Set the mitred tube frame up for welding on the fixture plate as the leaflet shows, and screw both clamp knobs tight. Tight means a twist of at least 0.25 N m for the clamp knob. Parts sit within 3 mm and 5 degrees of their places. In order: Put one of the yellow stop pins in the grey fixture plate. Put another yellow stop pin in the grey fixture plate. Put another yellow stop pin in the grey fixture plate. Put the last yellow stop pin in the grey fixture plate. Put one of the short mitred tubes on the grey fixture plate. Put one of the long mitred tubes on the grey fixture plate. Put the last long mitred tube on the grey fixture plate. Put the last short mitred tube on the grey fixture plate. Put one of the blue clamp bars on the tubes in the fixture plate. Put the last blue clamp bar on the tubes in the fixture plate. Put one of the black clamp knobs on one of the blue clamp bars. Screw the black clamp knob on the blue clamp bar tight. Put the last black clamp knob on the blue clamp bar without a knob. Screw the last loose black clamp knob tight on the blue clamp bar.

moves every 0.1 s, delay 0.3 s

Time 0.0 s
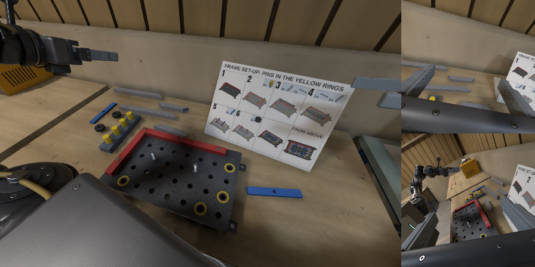C546 R570534308410512543544522587110e646571234 L431538360541536584590495458110e354531270

hold
R500498500 L500498500
R500495500e500495500 L500495500e500495500
R500490500e500490500 L500490500e500490500
R500485500e500484499 L500484500e500484500
R500480499e500480500 L500480499e500480500
R500475499e500476501 L500475500e500476500
R500471500e500473502 L500471500e501473500
R500472500e500474502 L500472500e501474500
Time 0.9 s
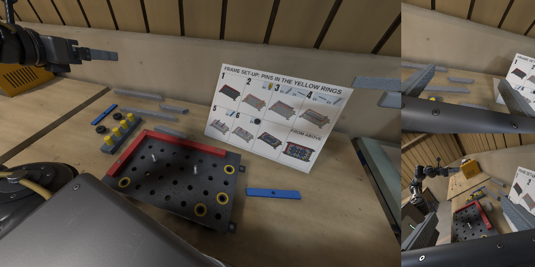C546 R570534308410512543544522587110e646569234 L431537360541536584590495458110e354529269

R500475500e500476501 L500475500e500476500
R500478500e500477500 L500478500e500478500
R500479500e500478499 L500479500e500479500
R500478500e500478500 L500478499e500479500
R500478500e500479500 L501478499e500478500
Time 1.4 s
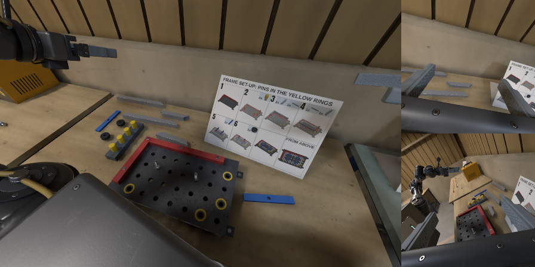C546 R570532308410512543544522587110e646569235 L431536360541536584590495458110e354529269

R500479500e500479500 L501479500e500478500
R500480500e500480499 L500480500e500479500
R500478500e500478500 L500478500e500479500
R500478500e500478500 L500478500e500479500
R500479499e500479500 L500479500e500479500
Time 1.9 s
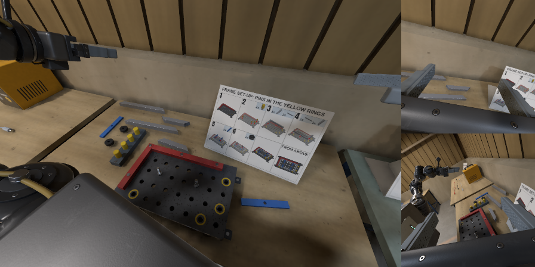C546 R570532308410512543544522587110e646569235 L432536360541536584590495458110e354529269

R500478499e500478500 L500478500e500478500
R500479500e500479500 L500479500e500479500
R500480500e500480500 L500480500e500480500
R500480500e500480500 L500480500e500481500
R500480500e500481500 L500480500e500481500
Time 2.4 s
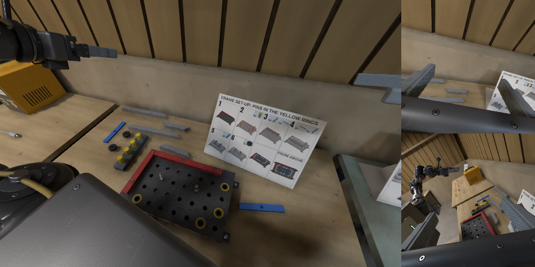C546 R570532308410512543544522587110e646568235 L431536360541536584590495458110e354528269

R500480500e500481500 L500481500e500481500
R500481500e500482500 L500482499e500481500
R500481500e500480500 L500481499e500480500
R500480500e500480499 L500479500e500479500
R500480500e500480499 L500479500e500479500
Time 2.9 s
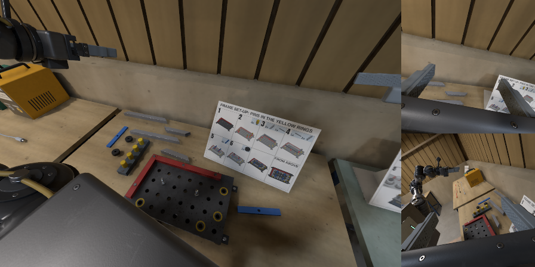C546 R570532308410512543544522587110e646568235 L431535360541536584590495458110e354528269

R500482499e500481499 L500482500e499481501
R500486500e500484498 L500486500e499484501
R500491500 L500491500e499490501
L500496500
hold
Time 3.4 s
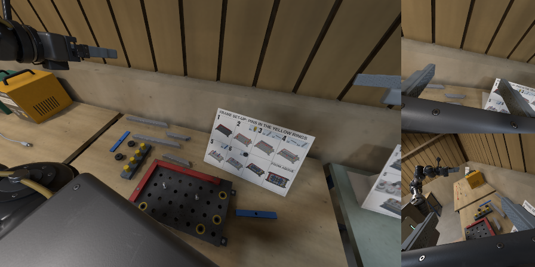C546 R570533308410511543544522587110e646570235 L431536360541536584590495458110e354530269

hold
hold
hold
L497511509499500501460
L494524520498499501460
L491537532497498501460
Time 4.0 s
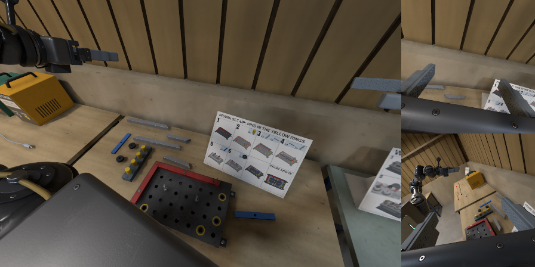C546 R570534308410512543544522587110e646571234 L431538360541536584590495458110e354531270

L489543538497498502460
L488547539497498502460
L488547538497498502460
L488546537497498502473
L489546537497498502500
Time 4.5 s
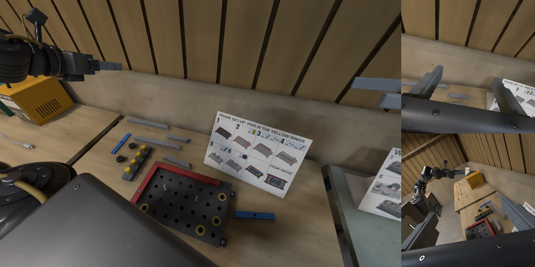C546 R570534308410512543544522587110e647570234 L428553373539541583591496459070e353539280

L489549537497498502500
L489551535497497502500
L489553529497497503500
L491556524497498503500
L492558518496498502500
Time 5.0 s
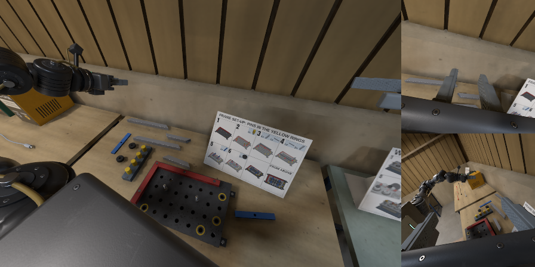C546 R570534308410512543544522587110e646570234 L422576392535546581593496462036e355545291

L494559512496497502500
L495560505496497502500
L496562499496497502500
L497562493496498502500
L499561488496498503500
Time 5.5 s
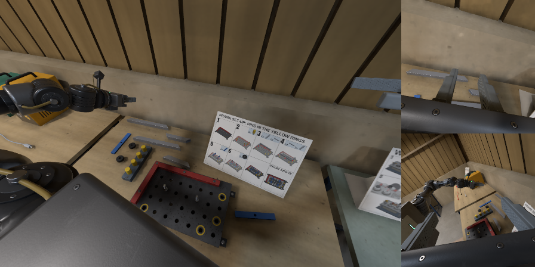C546 R570534308410512543544522587110e646571234 L419602402530552580594498466036e358548300

L500559483496497502500
L501558480496497502500
L502558478496498502500
L502556479496498502500
L501549482496498502500
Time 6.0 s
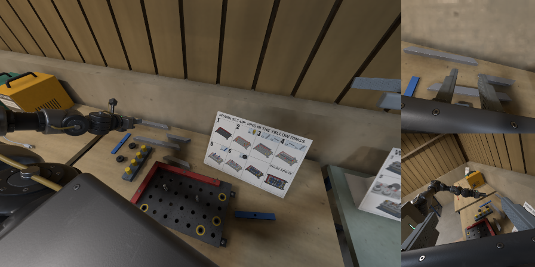C546 R570534308410512543544522587110e646570234 L418632398525559577595499470036e362553310

L501539486
L500522492499499501500
hold
hold
L501499500
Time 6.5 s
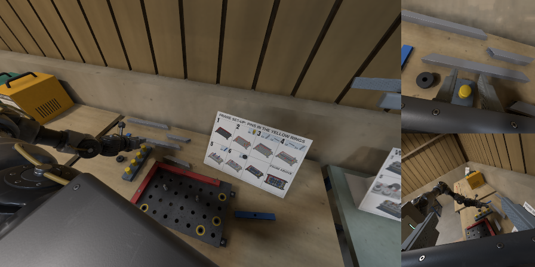C546 R570534308410512543544522587110e646570234 L418658389521564574596500473036e368563318

hold
hold
L502508500
L503516500
L503521499e511513512
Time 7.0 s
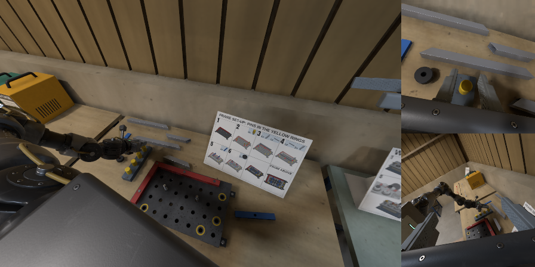C546 R570534308410512543544522587110e646570234 L418660388520565574596500474036e368565319

L501520500e510512510
L500518500e509510509
L499517499e507510506
R500499499 L500509500e504507503
hold
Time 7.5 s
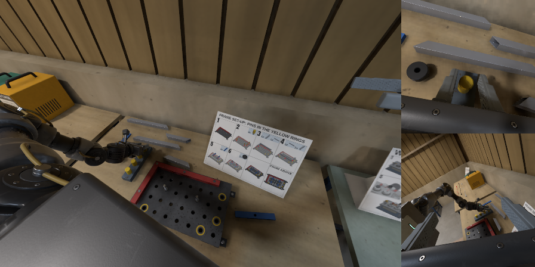C546 R570534308410512543544522587110e646570234 L419668388520565574596500474036e372569323

L500500499500500500500
hold
L500500500
L500500500500500500464
hold
L500500500
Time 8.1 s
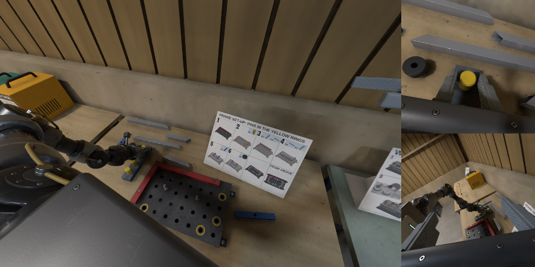C546 R570534308410512543544522587110e646570234 L419672388520565574596500473036e374572324

hold
hold
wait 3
L500485500
L500470500
L503455499500501500500
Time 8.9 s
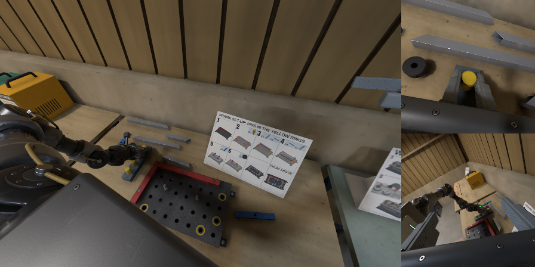C546 R570534308410512543544522587110e646570234 L419672388520565574596500473024e374572324

L507450495500503499500
L516450489500506499500
L525454484500510500500
L537466477500514500500
L546476471500517500500
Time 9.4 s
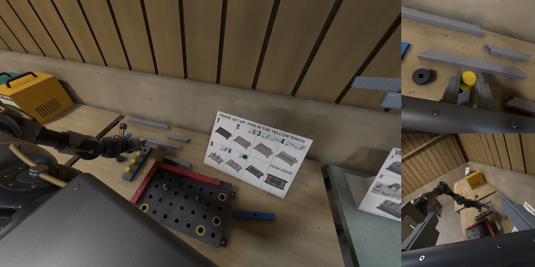C546 R570534308410511543544522587110e647570234 L421654387522565573596500471024e368563318

L553488467500519500500
L554495466500521500500
L555499464500521499500
L555499463500521499500
L555500463500521499500
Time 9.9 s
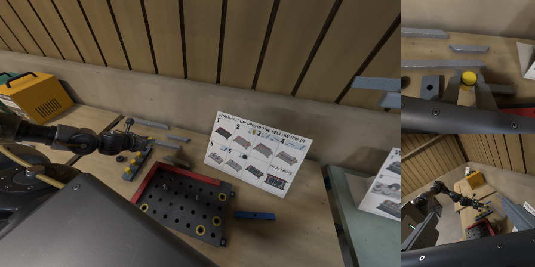C546 R570534308410511543544522587110e646570234 L442641374540565565585500447024e364557313

L555500463500521500500
L555500463500521500500e520516524
L554499463500521500500
L554498463500521500500
L552500463500520500500
